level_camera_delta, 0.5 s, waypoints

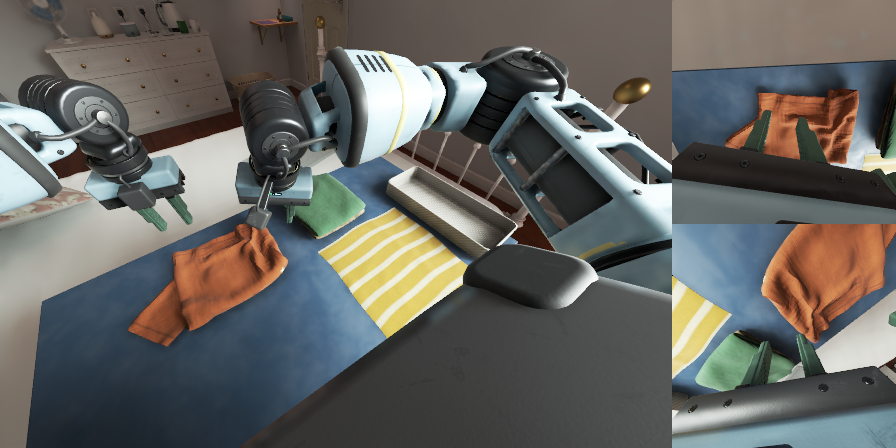R -116 320 303, -21 96 21, -97 -18 -14, 36. L -315 322 293, 0 100 4, 93 -1 37, 36. Base. Head -31 49. Camera 1231, 0 75 66, 100 0 0

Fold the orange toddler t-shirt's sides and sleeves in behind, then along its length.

R474507542462559501500 L463509482507561498500 B500500500 E501500
